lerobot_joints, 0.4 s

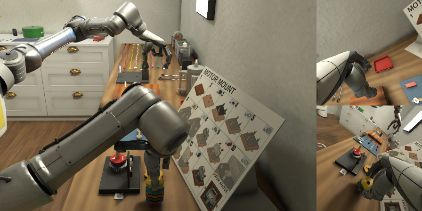R joints 72 45 -39 78 108 -91 -50, 696 -159 79, -1 2 -100, -16 99 3, 42, tips 14 21 134, 26 79 135, 7 80 135, -11 44 70. L joints 76 90 -55 118 73 -83 67, 624 418 205, 2 1 -100, -94 -33 -2, 63, tips 12 -11 134, 26 -90 135, 7 -91 135, -11 -43 71. Torso joints 539. Base. Camera 774 -746 536, -11 91 -40, 99 13 2
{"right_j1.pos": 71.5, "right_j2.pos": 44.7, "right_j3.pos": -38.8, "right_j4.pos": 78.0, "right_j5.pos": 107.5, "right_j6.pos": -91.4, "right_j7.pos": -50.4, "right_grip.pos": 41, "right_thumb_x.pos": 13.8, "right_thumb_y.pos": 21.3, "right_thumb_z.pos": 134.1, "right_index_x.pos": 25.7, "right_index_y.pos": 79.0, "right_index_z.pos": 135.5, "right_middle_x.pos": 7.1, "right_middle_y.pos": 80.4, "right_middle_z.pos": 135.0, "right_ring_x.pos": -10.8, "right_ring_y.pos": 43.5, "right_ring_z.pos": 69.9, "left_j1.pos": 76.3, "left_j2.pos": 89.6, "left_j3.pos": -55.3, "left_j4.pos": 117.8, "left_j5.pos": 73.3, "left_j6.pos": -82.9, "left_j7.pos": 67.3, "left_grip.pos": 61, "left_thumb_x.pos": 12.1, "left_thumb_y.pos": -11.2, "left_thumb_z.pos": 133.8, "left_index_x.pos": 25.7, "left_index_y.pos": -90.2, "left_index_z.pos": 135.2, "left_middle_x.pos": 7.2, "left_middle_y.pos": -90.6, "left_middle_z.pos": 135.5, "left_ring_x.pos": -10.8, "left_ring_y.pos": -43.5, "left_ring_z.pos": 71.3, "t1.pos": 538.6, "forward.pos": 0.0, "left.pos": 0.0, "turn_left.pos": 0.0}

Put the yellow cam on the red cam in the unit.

{"right_j1.pos": 75.0, "right_j2.pos": 46.5, "right_j3.pos": -37.9, "right_j4.pos": 84.6, "right_j5.pos": 110.6, "right_j6.pos": -91.7, "right_j7.pos": -42.0, "right_grip.pos": 26, "right_thumb_x.pos": 13.9, "right_thumb_y.pos": 32.9, "right_thumb_z.pos": 132.0, "right_index_x.pos": 24.7, "right_index_y.pos": 73.0, "right_index_z.pos": 134.5, "right_middle_x.pos": 7.1, "right_middle_y.pos": 73.4, "right_middle_z.pos": 134.0, "right_ring_x.pos": -10.8, "right_ring_y.pos": 43.5, "right_ring_z.pos": 65.9, "left_j1.pos": 76.1, "left_j2.pos": 89.7, "left_j3.pos": -55.4, "left_j4.pos": 118.0, "left_j5.pos": 73.1, "left_j6.pos": -82.6, "left_j7.pos": 67.5, "left_grip.pos": 61, "left_thumb_x.pos": 12.0, "left_thumb_y.pos": -11.5, "left_thumb_z.pos": 133.8, "left_index_x.pos": 25.7, "left_index_y.pos": -90.0, "left_index_z.pos": 135.2, "left_middle_x.pos": 7.1, "left_middle_y.pos": -91.3, "left_middle_z.pos": 135.5, "left_ring_x.pos": -10.8, "left_ring_y.pos": -43.8, "left_ring_z.pos": 70.5, "t1.pos": 541.2, "forward.pos": -0.1, "left.pos": 0.0, "turn_left.pos": 0.0}
